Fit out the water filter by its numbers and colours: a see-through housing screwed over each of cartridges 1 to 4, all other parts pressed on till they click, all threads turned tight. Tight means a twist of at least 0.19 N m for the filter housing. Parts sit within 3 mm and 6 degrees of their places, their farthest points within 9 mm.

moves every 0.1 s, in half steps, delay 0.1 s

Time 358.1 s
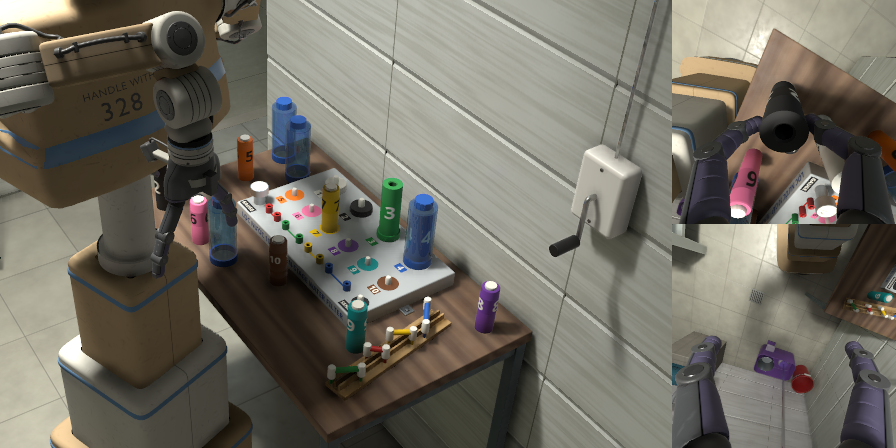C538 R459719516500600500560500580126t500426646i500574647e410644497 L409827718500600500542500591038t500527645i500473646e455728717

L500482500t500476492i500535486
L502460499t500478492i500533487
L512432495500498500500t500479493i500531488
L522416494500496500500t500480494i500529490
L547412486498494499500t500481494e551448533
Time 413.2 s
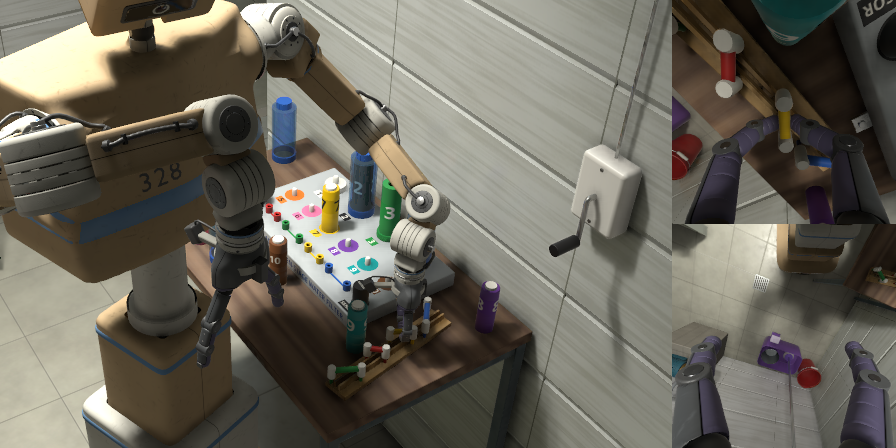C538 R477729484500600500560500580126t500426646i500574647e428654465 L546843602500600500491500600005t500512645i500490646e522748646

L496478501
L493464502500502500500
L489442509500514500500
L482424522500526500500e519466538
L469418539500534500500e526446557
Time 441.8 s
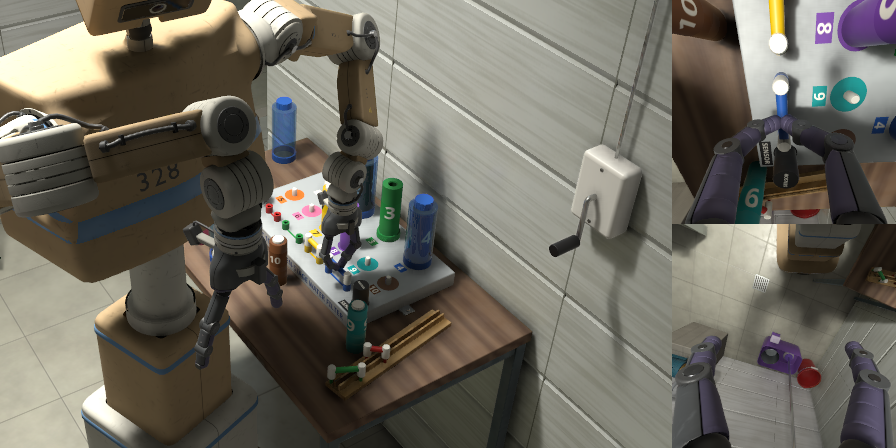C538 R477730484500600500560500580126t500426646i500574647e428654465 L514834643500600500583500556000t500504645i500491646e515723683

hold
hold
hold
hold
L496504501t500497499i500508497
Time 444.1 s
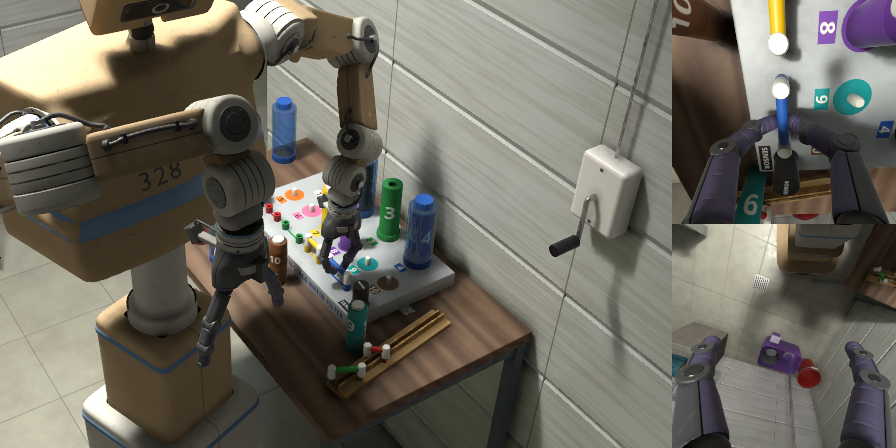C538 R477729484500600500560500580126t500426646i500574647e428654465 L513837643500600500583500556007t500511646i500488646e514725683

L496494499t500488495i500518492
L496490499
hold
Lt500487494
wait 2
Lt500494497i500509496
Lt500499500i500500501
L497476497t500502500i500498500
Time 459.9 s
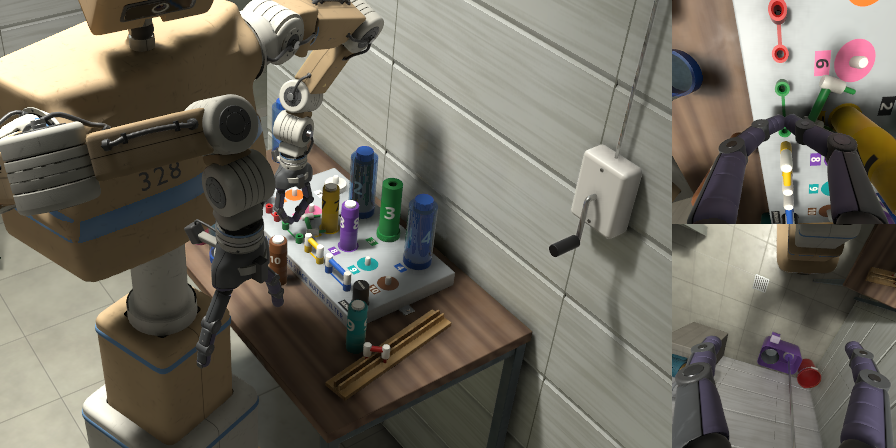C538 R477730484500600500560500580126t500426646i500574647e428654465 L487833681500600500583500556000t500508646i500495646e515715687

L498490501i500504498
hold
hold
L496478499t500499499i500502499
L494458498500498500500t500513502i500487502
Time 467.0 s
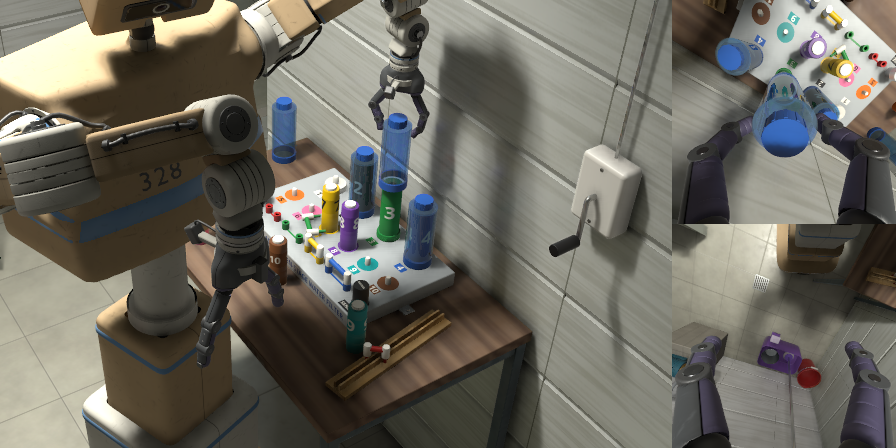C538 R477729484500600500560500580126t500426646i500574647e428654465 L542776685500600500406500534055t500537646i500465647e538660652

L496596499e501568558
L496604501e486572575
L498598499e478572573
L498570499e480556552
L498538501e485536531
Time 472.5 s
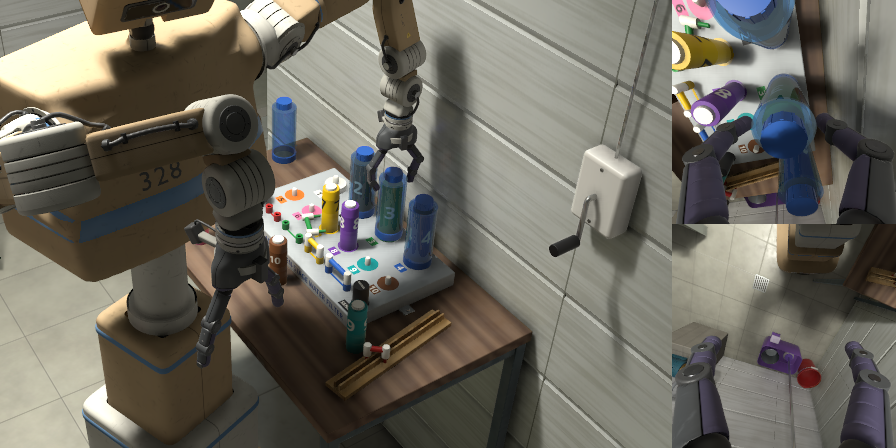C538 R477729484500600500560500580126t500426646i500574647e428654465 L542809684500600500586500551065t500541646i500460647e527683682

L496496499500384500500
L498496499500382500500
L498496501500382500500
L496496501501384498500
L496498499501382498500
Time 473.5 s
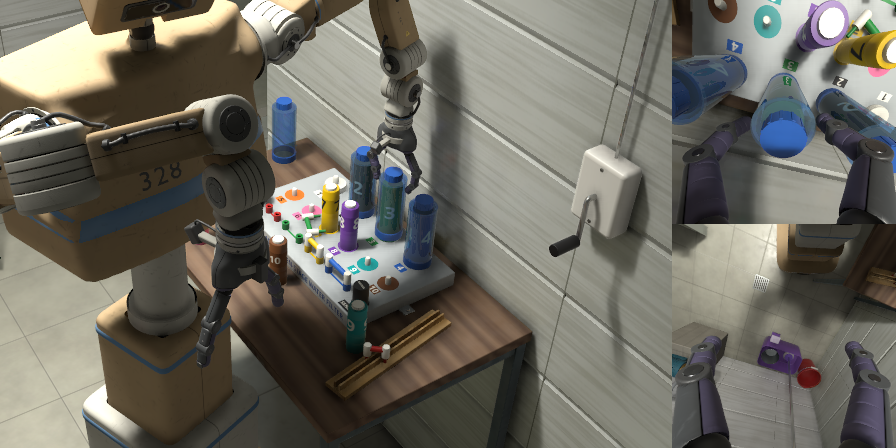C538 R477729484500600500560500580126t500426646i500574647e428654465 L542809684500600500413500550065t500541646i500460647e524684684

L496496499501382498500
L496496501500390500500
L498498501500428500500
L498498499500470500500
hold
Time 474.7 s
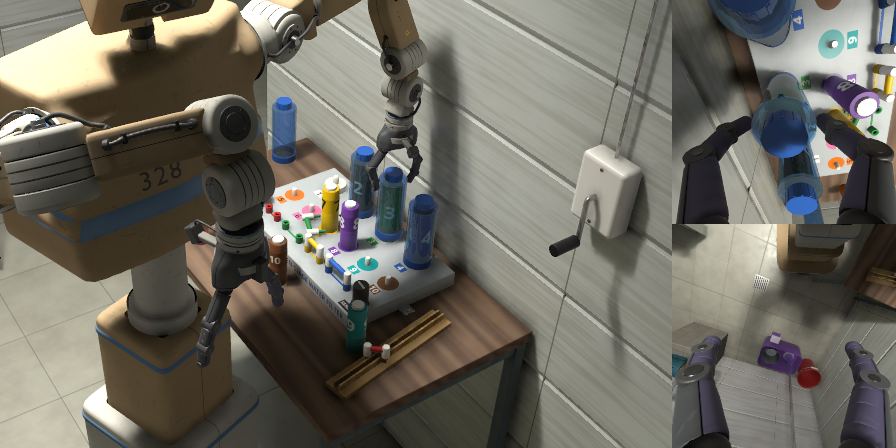C538 R477729484500600500560500580126t500426646i500574647e428654465 L542809684499600500410500457065t500541646i500460647e523685685

hold
L496496499500504500500t500495500i500505500
L496496499500516500500
L496496501500554500500t500495500i500505500
L498498501500592500500t500495500i500508499e508500494
L498498499500612500500t500485497i500524495
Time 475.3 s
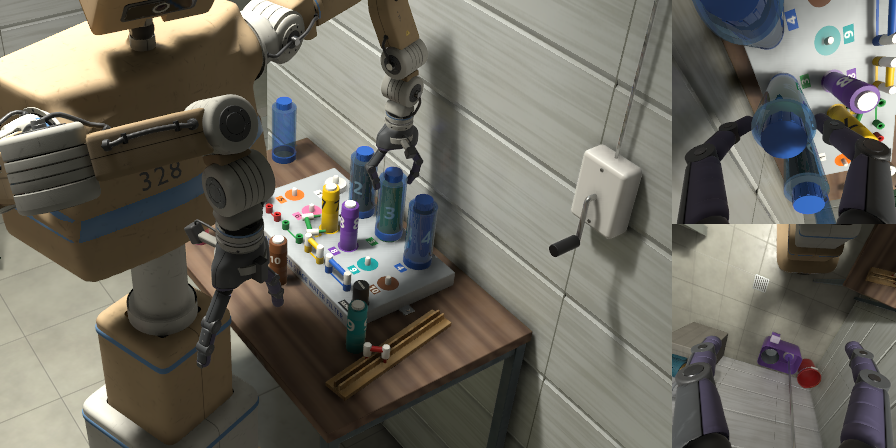C538 R477729484500600500560500580126t500426646i500574647e428654465 L542809684499600500404499473059t500538646i500462647e523685685

L498498499500618500500t500475493i500538488
L496498499498620499500t500472492i500540486
L496496499498618499500i500538486
L496496499500620500500t500476494i500534489
L496496499502620501500t500478495i500531491
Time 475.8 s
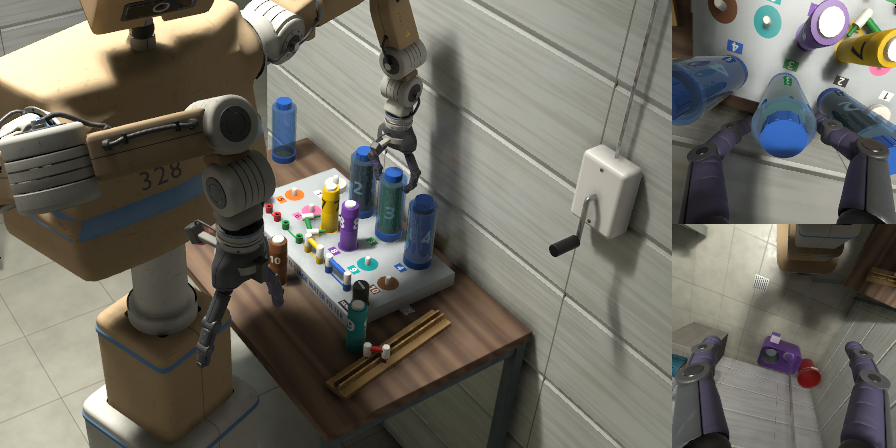C538 R477730484500600500560500580126t500426646i500574647e428654465 L542809684500600500426500567055t500536646i500464646e525684684

L496496499500620500500t500480495i500529492
L496496499500616500500t500481496i500527493
L496496499500618500500t500482496
L496498499500620500500i500526493
L496498499500620500500
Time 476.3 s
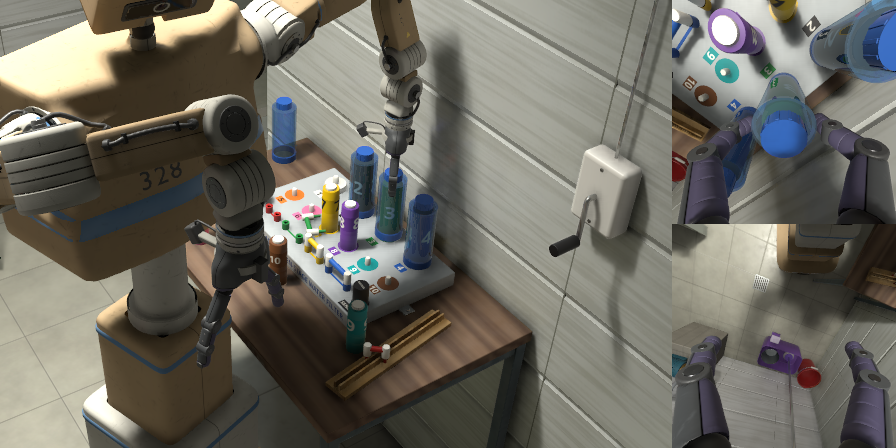C538 R477729484500600500560500580126t500426646i500574647e428654465 L542809684500600500521500598055t500536646i500464647e526684683

L496496499500618500500
L496496499500620500500
L496498499500620500500e511498489
L498498499500616500500
L498498499500620500500
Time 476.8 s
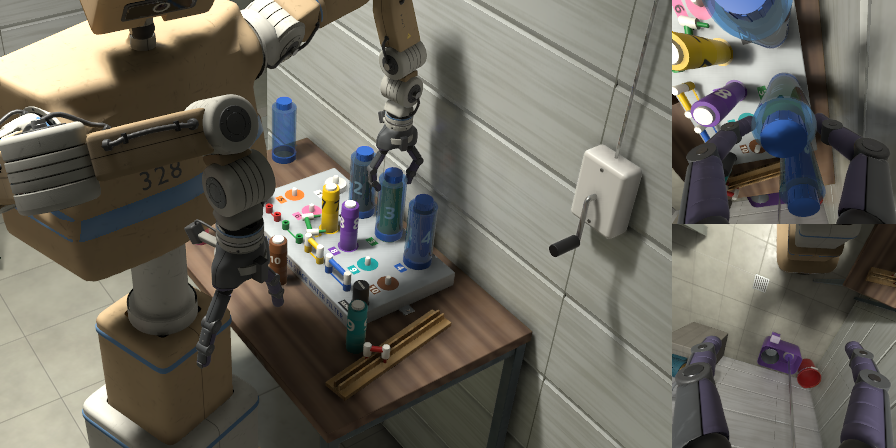C538 R477729484500600500560500580126t500426646i500574647e428654465 L542809684500600499595500531055t500536646i500464646e527684681

L498498499500620500500
L498498499500620500500
L498498499500618500500
L498498499500618500500t500481496i500528493
L498498499500618500500
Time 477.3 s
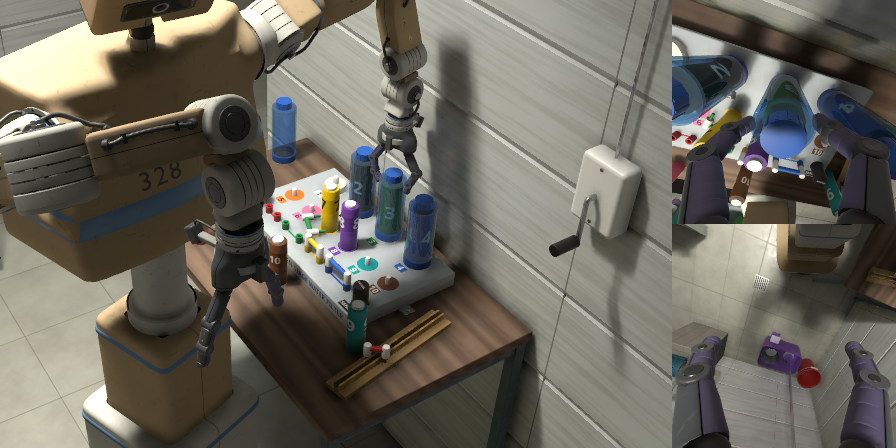C538 R477729484500600500560500580126t500426646i500574647e428654465 L542809684499600500574500433055t500536646i500464646e530684679

L498498499500620500500
L498498499500618500500
L499498498500620500500
L499498498498616499500e518504480
L499498498498612499500
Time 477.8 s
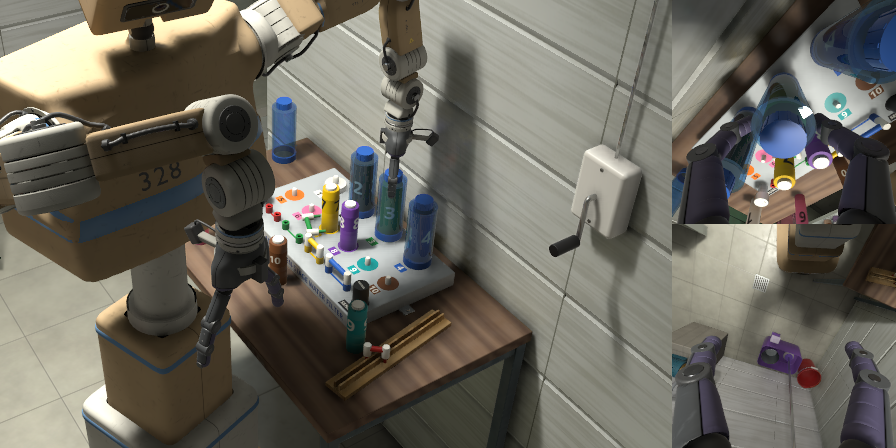C538 R477729484500600500560500580126t500426646i500574647e428654465 L542809684499600500480500402055t500536646i500464647e532684676

L499498498500574500500
L499498498500530500500t500482496i500527493
hold
hold
L499496498500494500500t500487498i500520496
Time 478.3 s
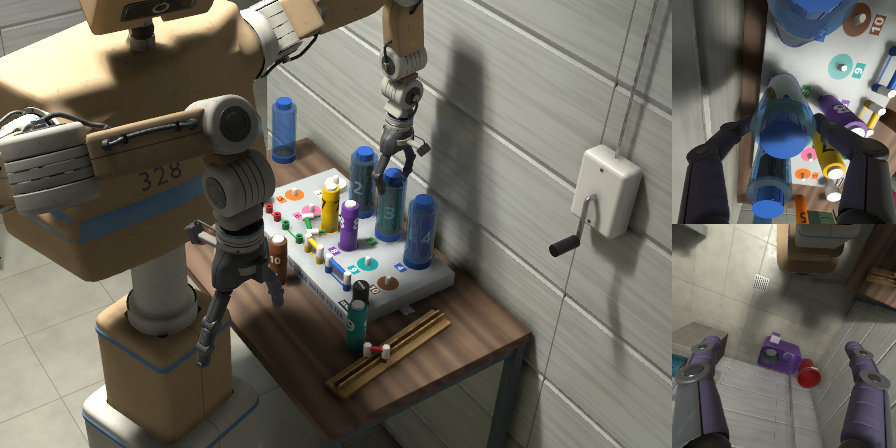C538 R477730484500600500560500580126t500426646i500574647e428654465 L542810685499600500432500426055t500536646i500464647e535684673

L499496498500482500500t500496499i500507499
L499496498501446498500t500501500i500499500
L499496498501408498500t500503500i500497500
L498496499499386498500t500504500i500496500
L496496501500378500500t500503500
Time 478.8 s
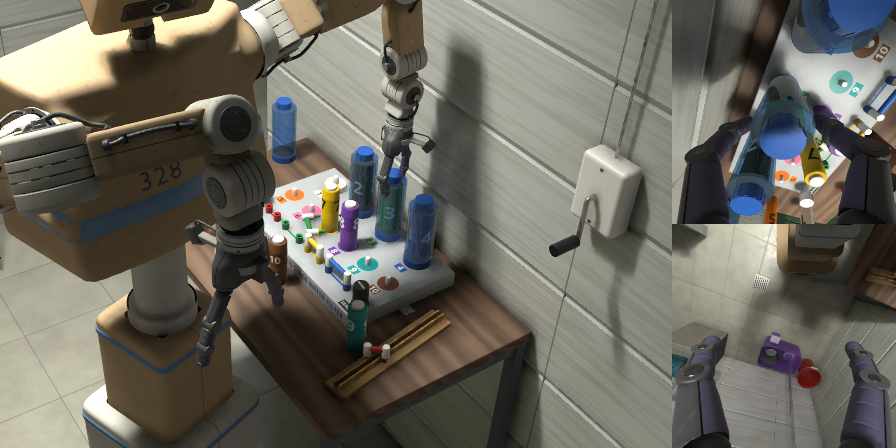C538 R477730484500600500560500580126t500426646i500574647e428654465 L542809684500600500461500408060t500538646i500461647e534683674

L494496500500382500500
L496496501500382500500
L496496501500382500500
L498496501500382500500
L496496499502384501500
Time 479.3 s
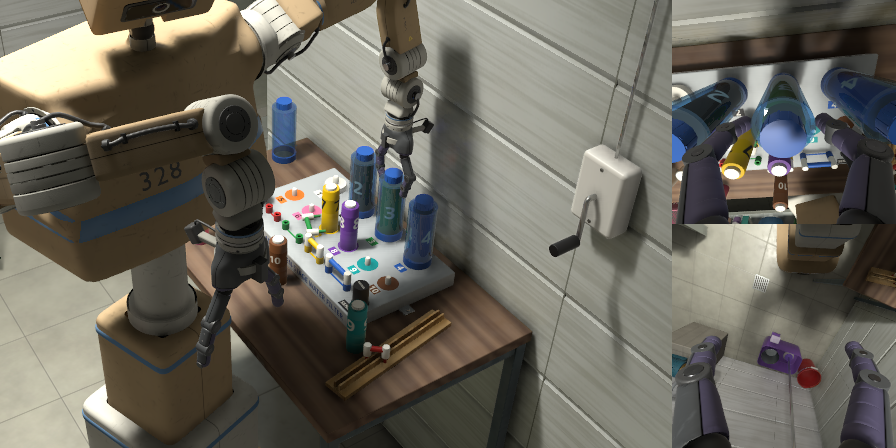C538 R477729484500600500560500580126t500426646i500574647e428654465 L542809684500600499561500421065t500541646i500459647e530683679

L496498499500384500500
L496498499501382498500
L498496501501380498500
L498496501500384500500
L498496499500384500500
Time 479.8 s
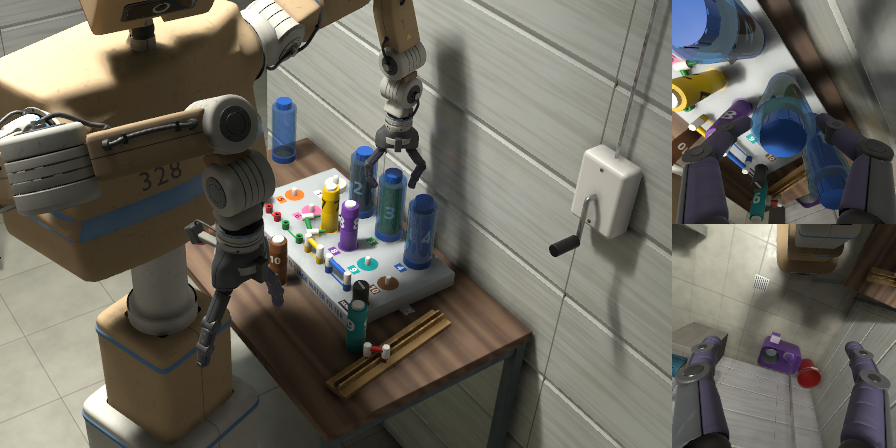C538 R477729484500600500560500580126t500426646i500574647e428654465 L542809684500600500599500513065t500541646i500459647e527684681

L496496499500382500500
L496496499500380500500
L496496501500380500500
L496496501500380500500
L496496499500380500500
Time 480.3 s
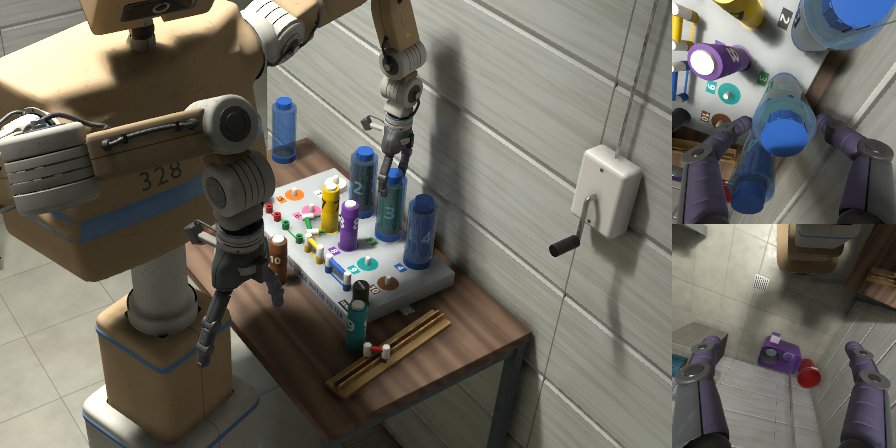C538 R477729484500600500560500580126t500426646i500574647e428654465 L542809684500600500539500592065t500541646i500459647e526684683

L498498499500382500500
L498498499500382500500
L498496501500382500500
L496496499501382498500
L496496501501384498500
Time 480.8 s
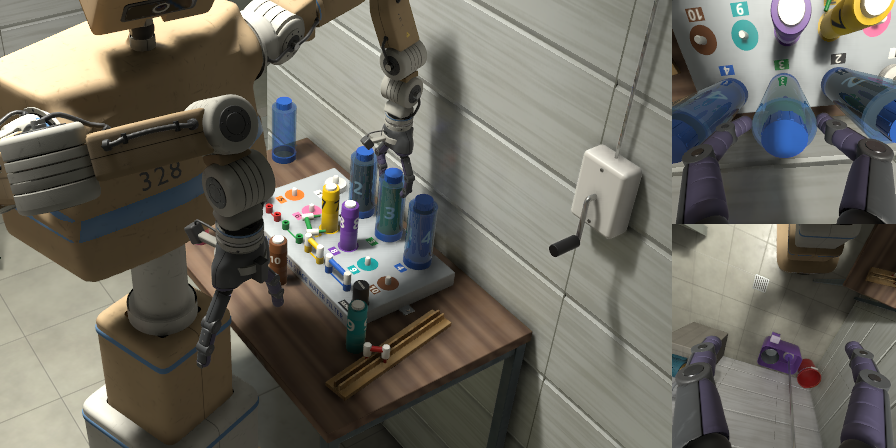C538 R477729484500600500560500580126t500426646i500574647e428654465 L542809684500600500439500579065t500541646i500459647e524685684

L496496499500380500500
L498496501500380500500
L498498499500382500500
L496498499501390498500
L496496499501428498500
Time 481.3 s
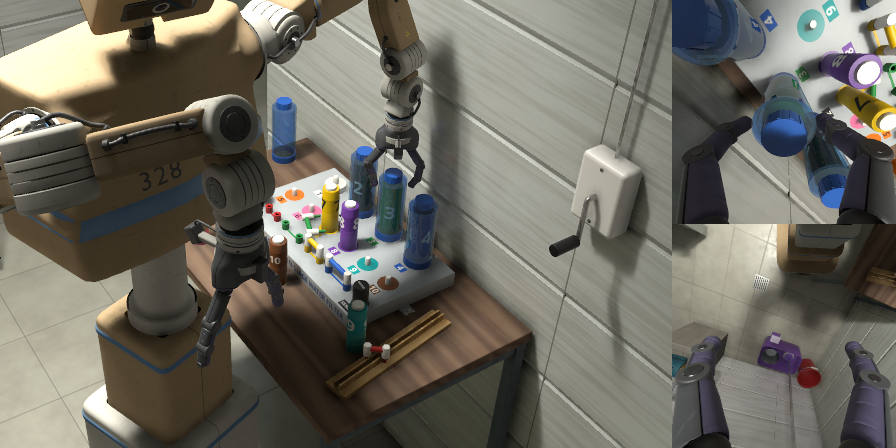C538 R477729484500600500560500580126t500426646i500574647e428654465 L542809684500600500401500488065t500541646i500459647e523685685

hold
hold
hold
L498498499500504500500t500495500i500505500
L498498499500516500500
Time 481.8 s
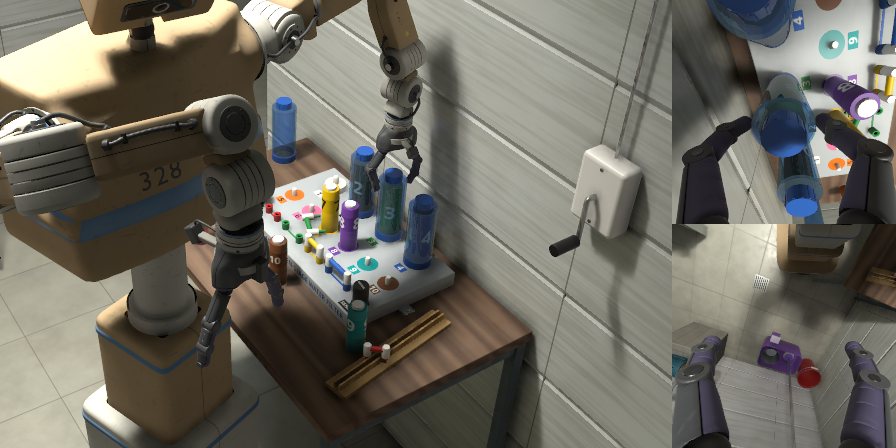C538 R477729484500600500560500580126t500426646i500574647e428654465 L542809684500600500410500457065t500541646i500459647e523685685

L498498499500554500500t500495500i500505500
L498496499500592500500t500495499i500507499
L498496501500614500500t500485497i500522495e511496491
L498496499500616500500t500474493i500536488
L498496499500616500500t500471492i500539486
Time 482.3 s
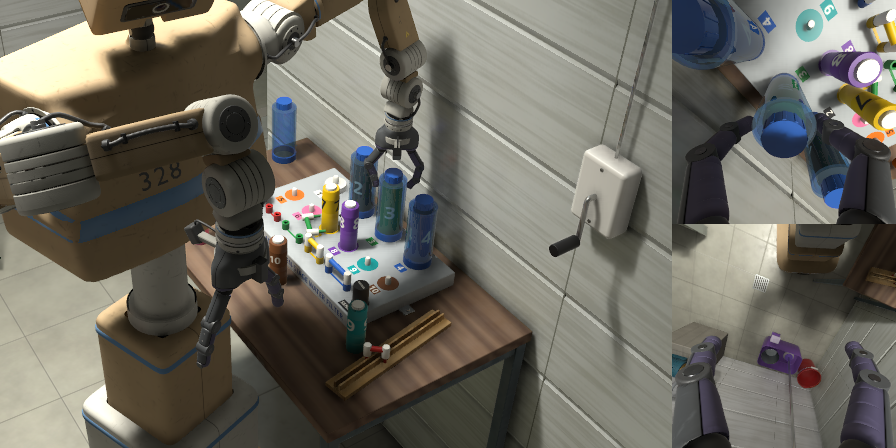C538 R477730484500600500560500580126t500426646i500574647e428654465 L542810684500600500401500512056t500537646i500464646e524685684

L498496499500616500500t500471492
L498496499500618500500t500474493i500536488
L498496499500618500500t500476494i500534490
L498496499500618500500t500477494i500532491
L498496499500618500500t500478495i500530492
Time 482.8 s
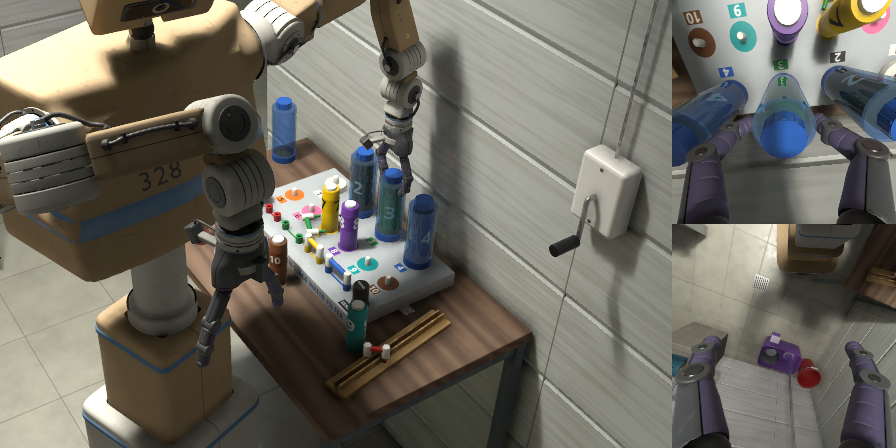C538 R477729484500600500560500580126t500426646i500574647e428654465 L542810684500600500460500592055t500536646i500465646e525685683

L498496499500616500500t500479495
L498496499500620500500i500529492
L498496499500618500500
L499496498500618500500
L499496498500618500500
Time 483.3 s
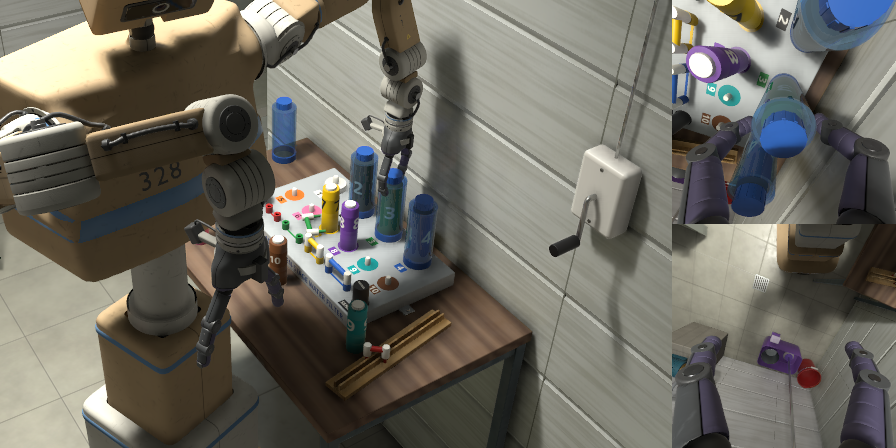C538 R477729484500600500560500580126t500426646i500574647e428654465 L542810684500600500558500581055t500536646i500464646e527684682

L499496498500620500500
L499496498500618500500
L497496497500618500500
L497498497500618500500
L496498499498616499500t500480496i500528493
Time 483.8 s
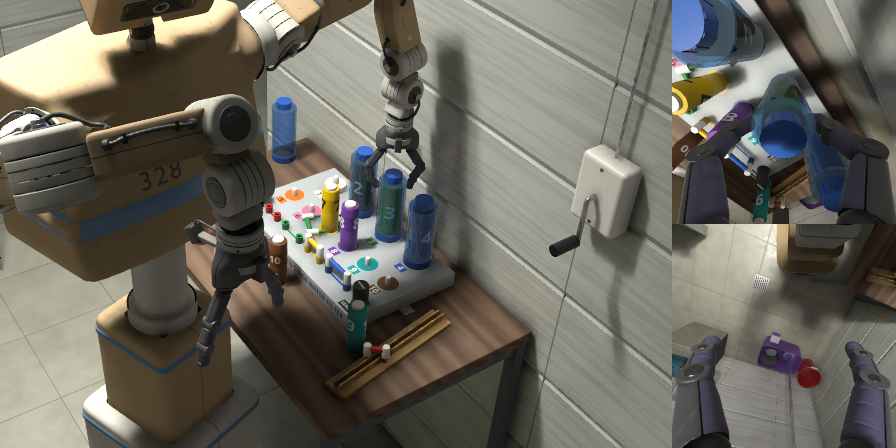C538 R477729484500600500560500580126t500426646i500574647e428654465 L542810684500600500599500490055t500536646i500464646e528684680

L496496499498618499500
L496498499500618500500
L496498499500616500500
L496498499500618500500t500482496i500527493
L496498499500620500500t500483496i500526494
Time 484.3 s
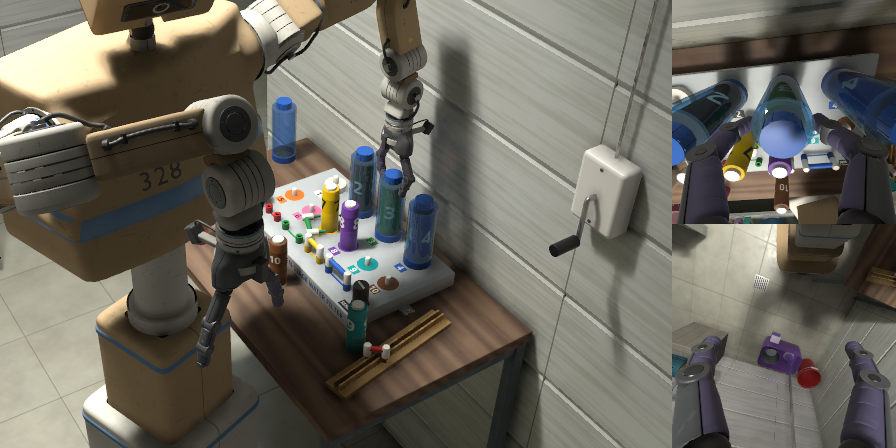C538 R477730484500600500560500580126t500426646i500574647e428654465 L542810684500600500543500410055t500535646i500463646e530684678

L496498499500618500500e514504485
L498498499500618500500
L498498499500610500500
L498498499500572500500
L498498499500530500500
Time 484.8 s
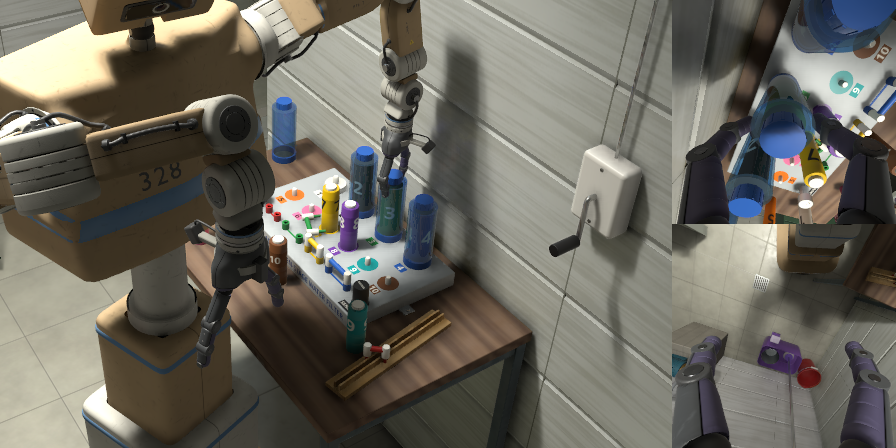C538 R477729484500600500560500580126t500426646i500574647e428654465 L542810684500600500445500417055t500535646i500463646e533684675

hold
hold
L499496498500494500500t500487497i500520496
L498496499500484500500t500496499i500507499
L498496499500456500500t500501500i500499500
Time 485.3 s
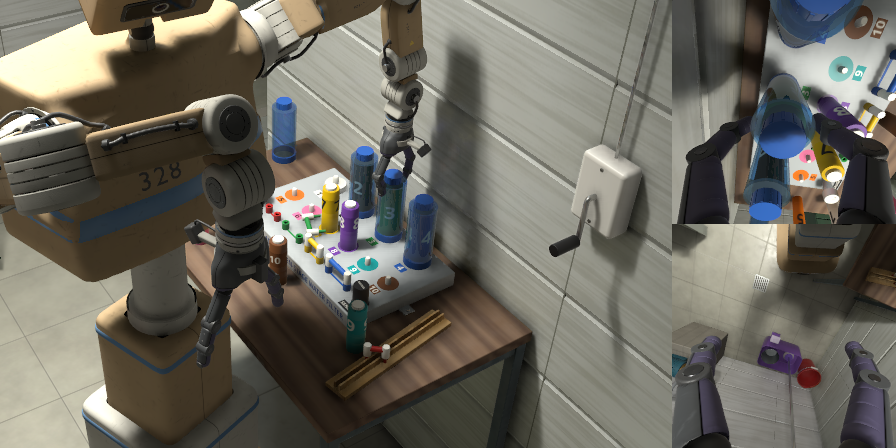C538 R477729484500600500560500580126t500426646i500574647e428654465 L542810684500600500435500424055t500536646i500463646e534684674

L498496499501428498500t500503500i500497500
L496496499501412498500t500503500i500496500
L496496499500408500500
L496496501500410500500
L498496501500408500500t500502500
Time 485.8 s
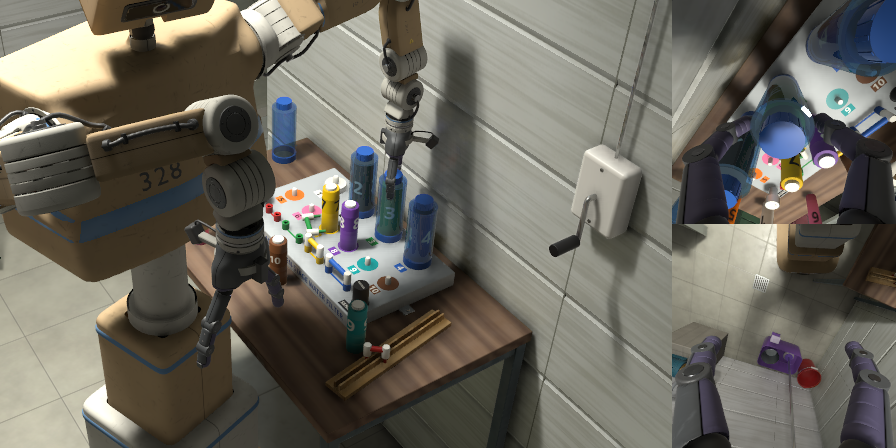C538 R477730484500600500560500580126t500426646i500574647e428654465 L542810684499600500488500401063t500540646i500459646e531684677

L496496501500408500500
L496496499501416498500
L496498499501444498500
L496498499500476500500
hold
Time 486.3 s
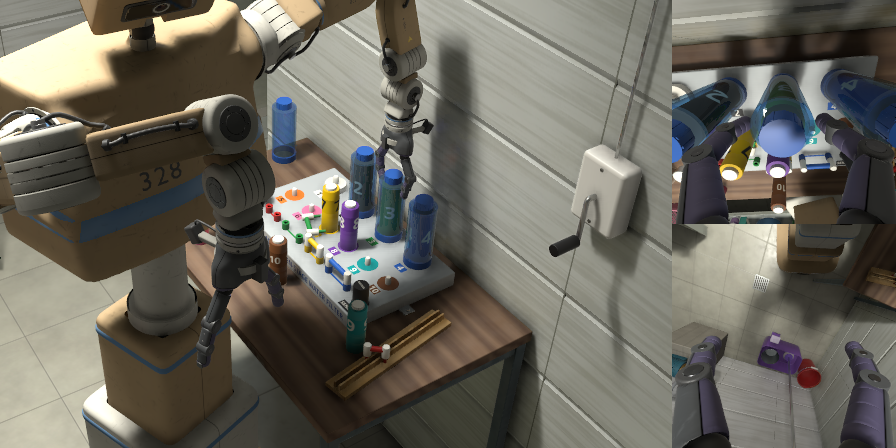C538 R477729484500600500560500580126t500426646i500574647e428654465 L542810684500600500556500417065t500541646i500459646e529684679

hold
L498496501500506500500t500495500i500505500
L498496501500518500500
L498496499500554500500t500495500i500505500e508502492
L498496499500590500500t500496500i500507500
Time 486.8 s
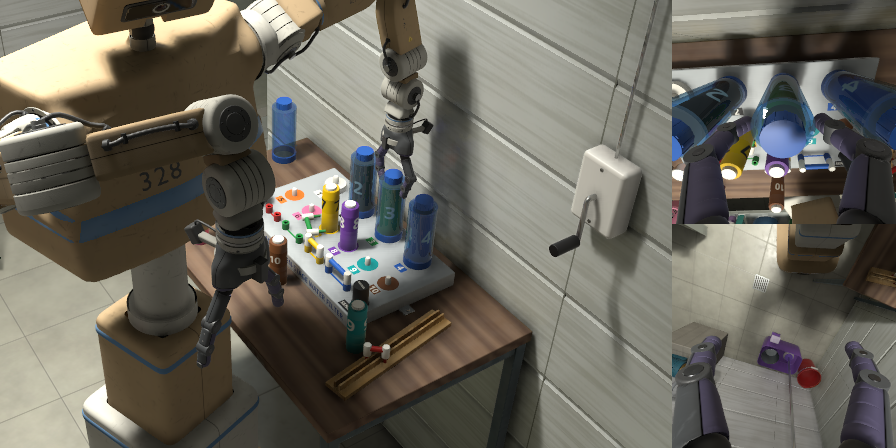C538 R477729484500600500560500580126t500426646i500574647e428654465 L542810684499600500554500416060t500538646i500461647e529684679

L498496499500612500500t500485497i500523495
L498498499500616500500t500475493i500537488
L497498497500616500500t500472492i500540486
L497496497498610499500t500472492i500540486
L498496499498570499500t500474493i500538488
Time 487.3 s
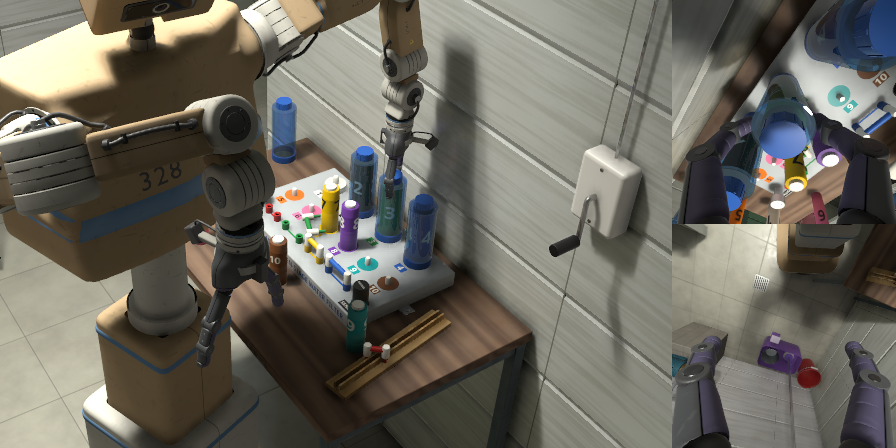C538 R477729484500600500560500580126t500426646i500574647e428654465 L542810684499600501466500406055t500536645i500464646e532684676

L498496499t500476494i500535489
L498496499500506500500t500478495i500533491
Lt500479495i500532491
Li500531492
L499496498501498498500t500484497i500523495
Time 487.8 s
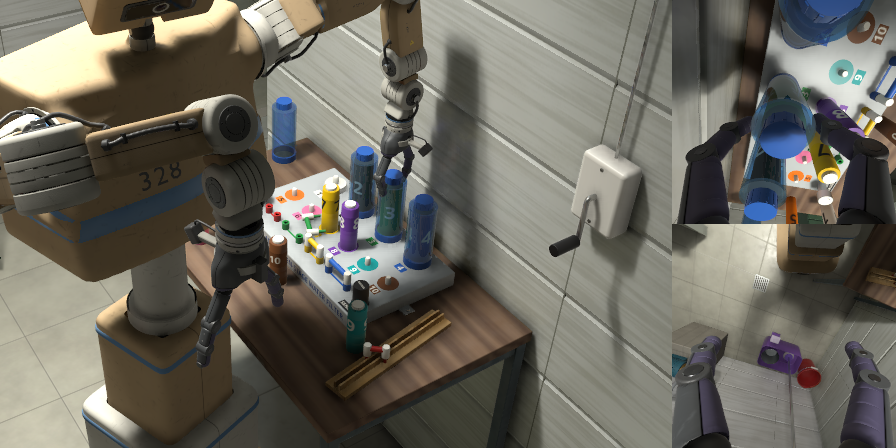C538 R477729484500600500560500580126t500426646i500574647e428654465 L542810684499600500438500421055t500536646i500464646e533684675

L499496498501494498500t500495499i500508499
L498496499500484500500t500501500i500499500
L498496499500448500500t500503500i500497500e497500503
L498496499500410500500t500504500i500497500
L496496501500386500500
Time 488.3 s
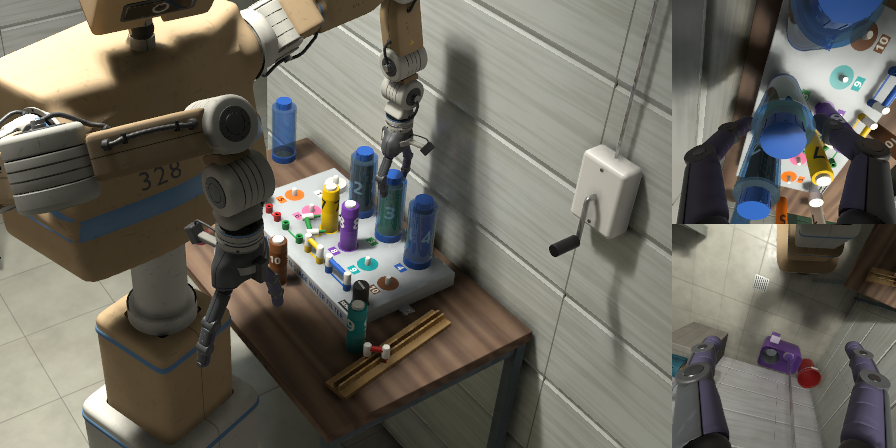C538 R477729484500600500560500580126t500426646i500574647e428654465 L542810684500600500451500413060t500538646i500461646e533684675

L496496501501380498500
L496496501501382498500
L496496501500388500500
L496496499500430500500
L496498499500470500500
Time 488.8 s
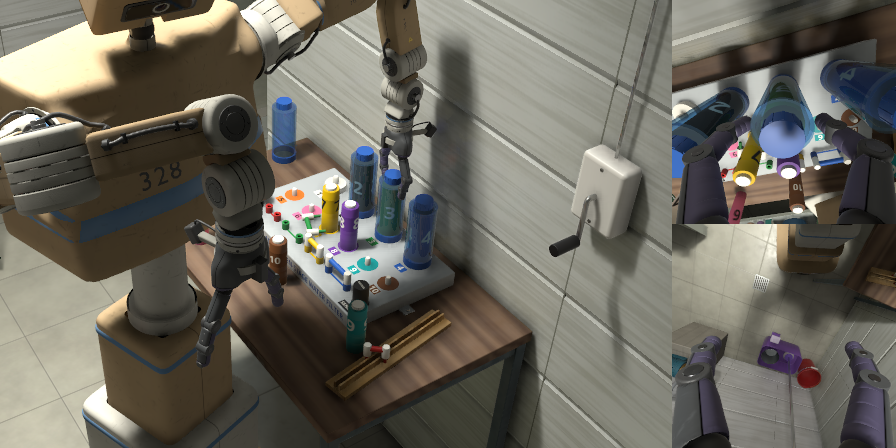C538 R477729484500600500560500580126t500426646i500574647e428654465 L542810684500600500547500412064t500541646i500460646e530684679

hold
hold
L498496499500506500500t500495500i500505500
L498496499500516500500
L498496499500554500500t500495500i500505500
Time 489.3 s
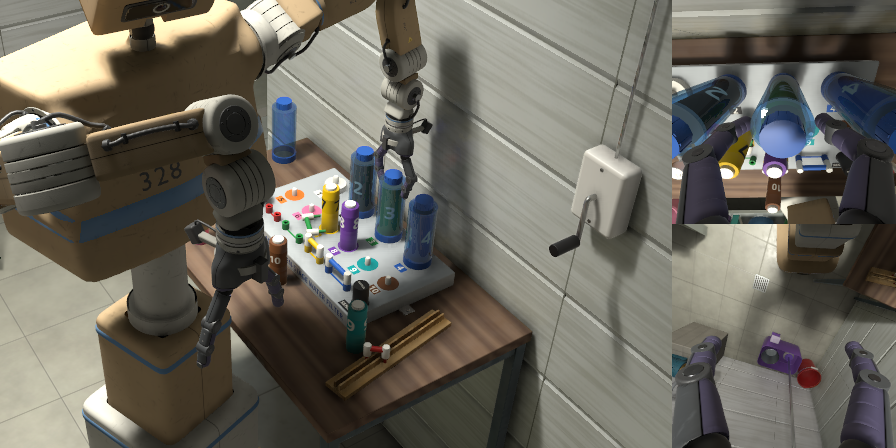C538 R477730484500600500560500580126t500426646i500574647e428654465 L542810684500600500557500418063t500540646i500460646e529684679

L498496499500592500500t500496500i500508499
L498496499500612500500t500485497i500524495e514502485
L498496499500616500500t500475493i500538488
L498496499500616500500t500473492i500540486
L499496498498612499500t500472492i500540486
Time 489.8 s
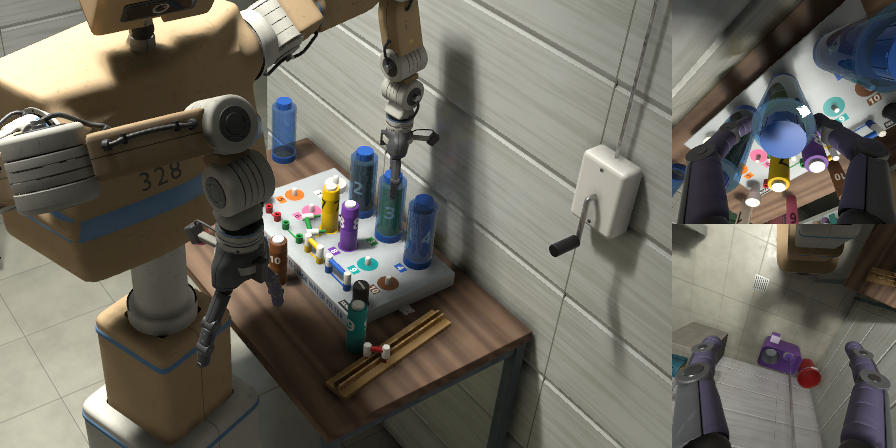C538 R477730484500600500560500580126t500426646i500574647e428654465 L542810684499600500487500401055t500536646i500464646e532684677

L494496498500572500500t500474493i500538488
L489496503500534500500t500477494i500534490
Lt500481495i500528492
Lt500485497i500522495
L485496508501502502500t500490498i500515497
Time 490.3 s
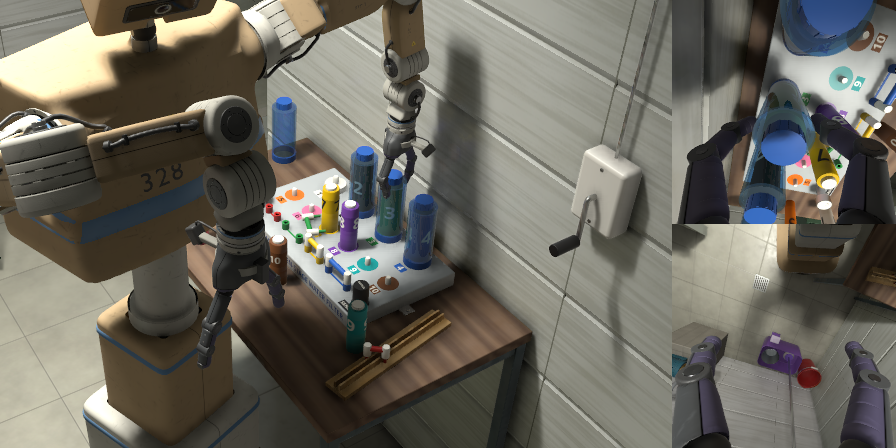C538 R478730484500600500560500580126t500426646i500574647e427654465 L543810683501600499439500421053t500535646i500465646e533684675

Lt500497500i500505500
L486492506t500501500i500499500
L486474506t500503500i500498500
L484454504502498501500t500504500i500496500
L474430497500486500500t500506500i500496500
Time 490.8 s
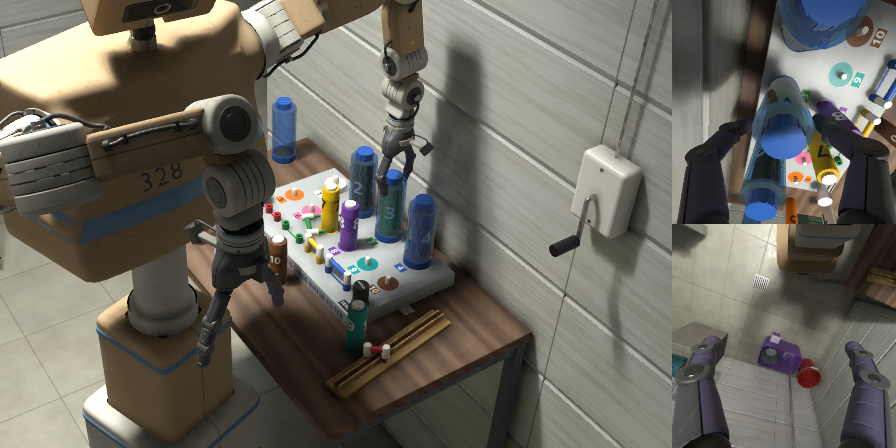C538 R477729484500600500560500580126t500426646i500574647e427654465 L542809684500600500438500421059t500538646i500461647e534683674

L456422492500472500500i500496500
L426446488500466500500t500502500i500498500
L400480485500464500500
L391514481499464502500
L390532476498462501500
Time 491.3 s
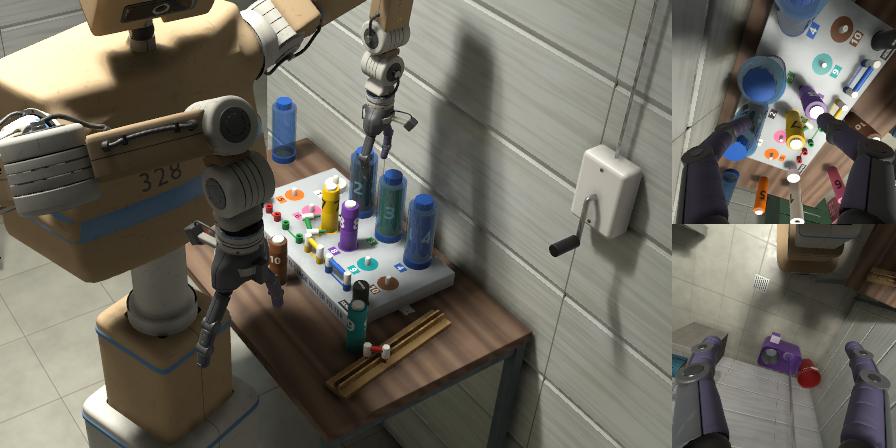C538 R477730484500600500560500580126t500426646i500574647e428654465 L528796682500600501457501410068t500543646i500458647e533670670

L395540467500464500500
L398542458500464500500
L405542447500464500500
L409542438500464500500
L415542431500464500500
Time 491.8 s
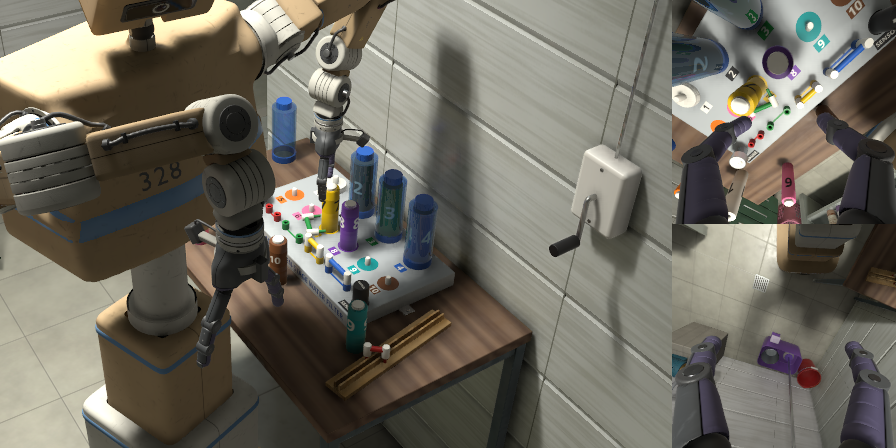C538 R477729484500600500560500580126t500426646i500574647e428654465 L502806673500600500488500401068t500543646i500458647e527685681

L424540430500466500500
L430540431500464500500
L442536441500466500500
L458530457500470500500
L474522474501478498500
